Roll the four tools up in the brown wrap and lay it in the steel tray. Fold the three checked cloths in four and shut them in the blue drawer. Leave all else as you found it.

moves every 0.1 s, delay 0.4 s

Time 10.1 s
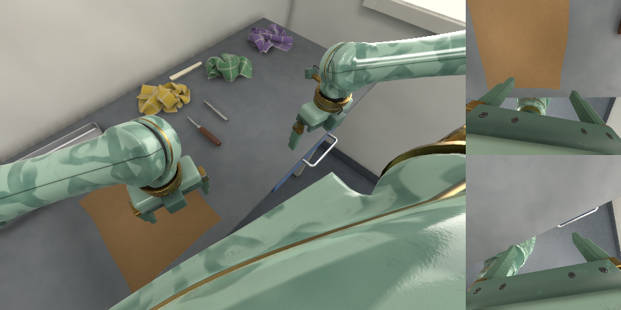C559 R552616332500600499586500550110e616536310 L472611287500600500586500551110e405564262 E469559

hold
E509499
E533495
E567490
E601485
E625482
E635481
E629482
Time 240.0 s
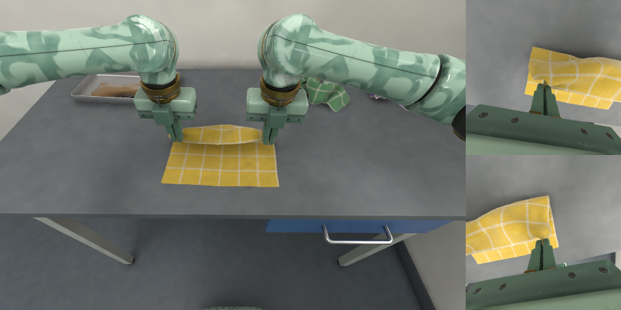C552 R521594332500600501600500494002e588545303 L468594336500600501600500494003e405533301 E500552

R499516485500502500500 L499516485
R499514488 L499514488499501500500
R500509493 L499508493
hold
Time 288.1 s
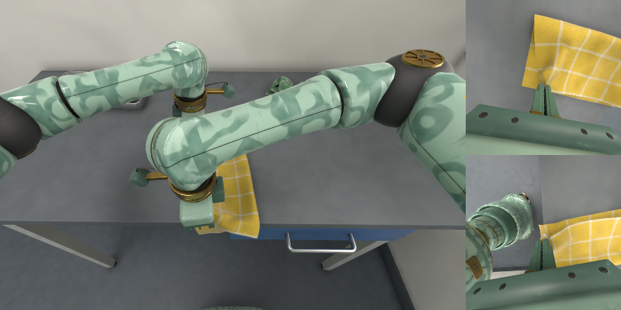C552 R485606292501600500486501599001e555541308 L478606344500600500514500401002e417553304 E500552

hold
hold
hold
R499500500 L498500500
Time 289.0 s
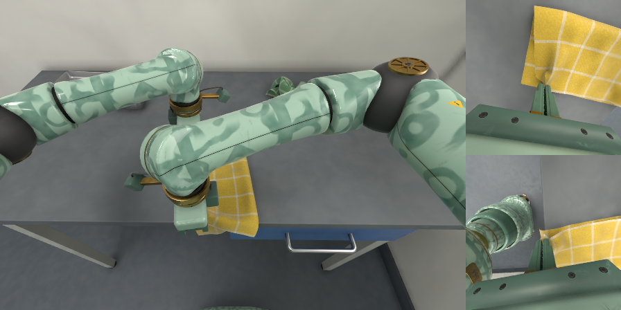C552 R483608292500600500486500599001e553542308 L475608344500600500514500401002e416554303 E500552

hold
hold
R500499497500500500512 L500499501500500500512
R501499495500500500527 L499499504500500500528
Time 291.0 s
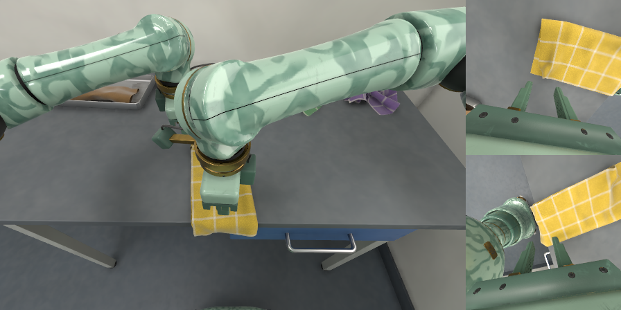C552 R499589294499600501510499600035e571525307 L473592343499599512514512402044e411545303 E500552

R547501515500515500500 L501499482507500501500
R547500515500515500500 L501498483507500501500
R547501515500516499500 L500499484506500501500
R546500515500516499500 L500499485506501502500
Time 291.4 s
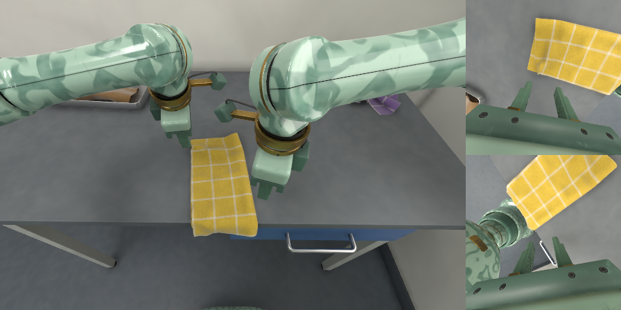C552 R518587300500600500531500595035e591525301 L473590336498597523514523404045e406543301 E500552

R545500515500515499500 L500499486506501501500
R543500514500514499500 L501499487505500501503
R537500511500512499500 L500499488504500501500
R529499509500510500500 L500500490504500501500
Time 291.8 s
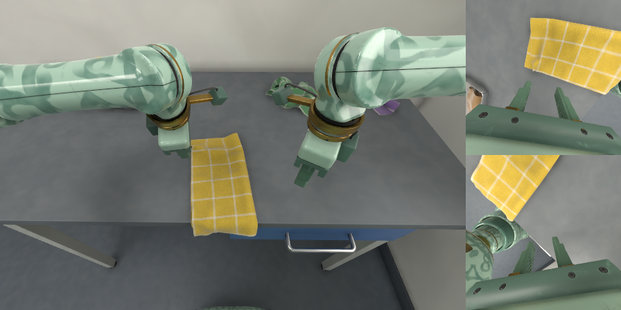C552 R538588307499600500551500586035e609526291 L473590330496594533513533406048e404542301 E500552

R517499505500506500500 L499500493
hold
hold
hold
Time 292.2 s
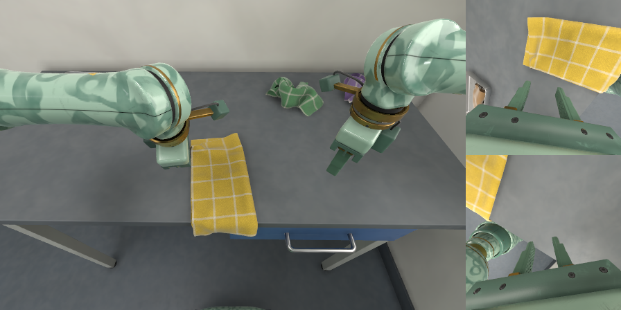C552 R555588313500600500568500574035e620527280 L474589325495592540512540409051e404541301 E500552

R500500500
hold
hold
hold
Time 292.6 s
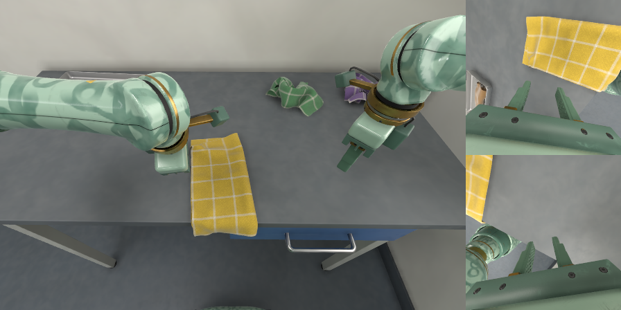C552 R559587314500600500571500570035e623528278 L473589323495591542512542410051e404540301 E500552

B498498500
B492493500
L501499499 B484486500
B476479500
B469474500
B466470499
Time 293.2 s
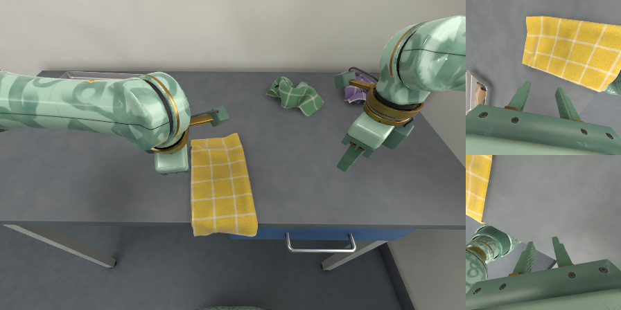C552 R559588314500600500571500570035e623528277 L473590323495591542512542410051e405540300 E500552

B464469499
B465470500
B468473500
B474477500
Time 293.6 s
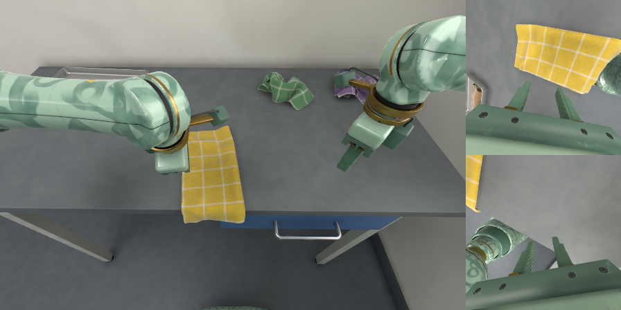C552 R559588314500600500571500570035e622528278 L473589323495591542512542410051e404540301 E500552

B482484500
B491491500
hold
hold
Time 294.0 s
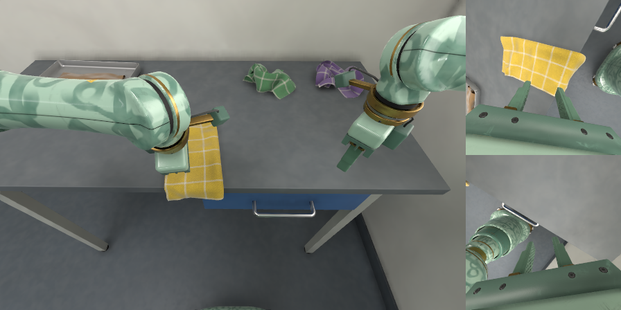C552 R559588314500600500571500570035e622528278 L473589323494591542512542410051e404540301 E500552

hold
hold
hold
hold
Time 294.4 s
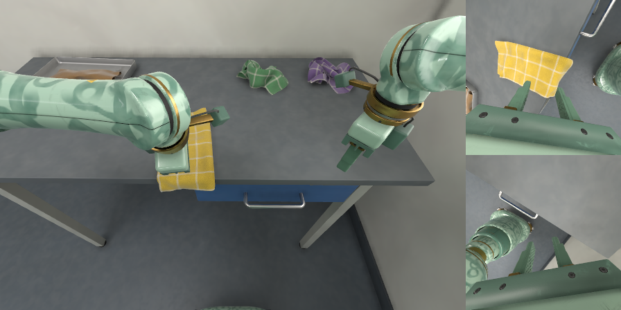C552 R559588314500600500571500570035e622528278 L473589323494591542512542410051e404540301 E500552

hold
B496497500
B489489500
B480481500
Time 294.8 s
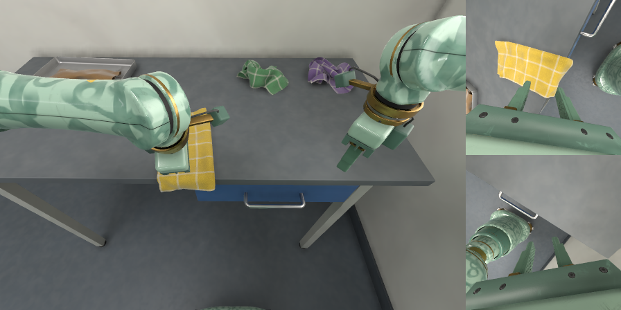C552 R559588314500600500571500570035e622528278 L473589323494591542512542410051e404540301 E500552

B474476500
B473475500
B477479500
B485486500
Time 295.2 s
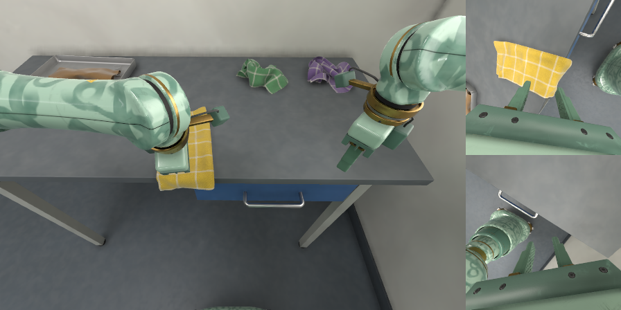C552 R560588314500600500571500570035e623528277 L474590323495591542512542410051e405540300 E500552

hold
hold
hold
hold
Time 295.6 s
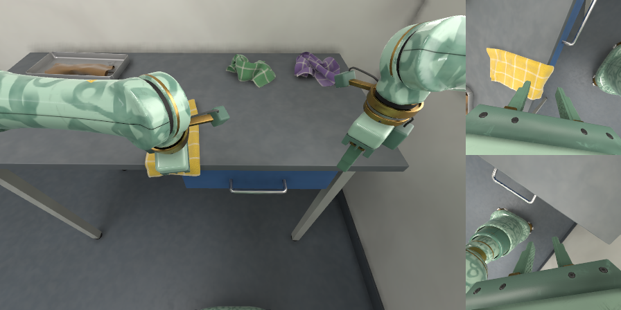C552 R559588314500600500571500570035e622528278 L473589323494591542512542410051e404540301 E500552

hold
hold
hold
L493504501507500501500
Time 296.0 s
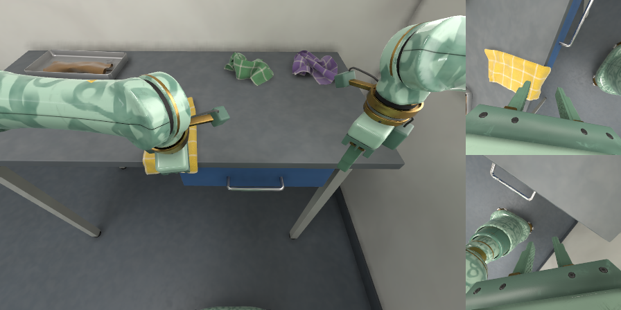C552 R559588314500600500571500570035e623528277 L474590323495591542512542410051e405540300 E500552

L488508503514500502503
L485511503517500502500
L485510503517500502500
L485511503517500502500
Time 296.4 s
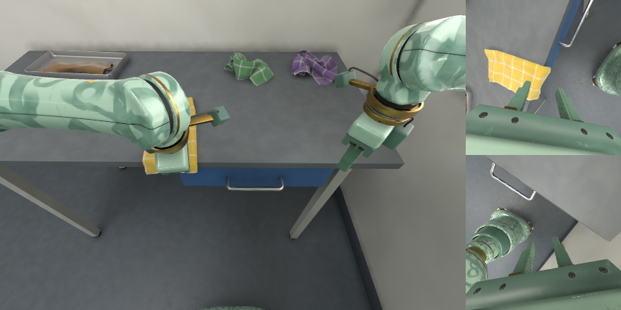C552 R559588314500600500571500570035e623528278 L474589323495591542512542410051e405540301 E500552

L486511503517500502504
L488512501517500502500
L489512501517500503500
L491513500517500503500
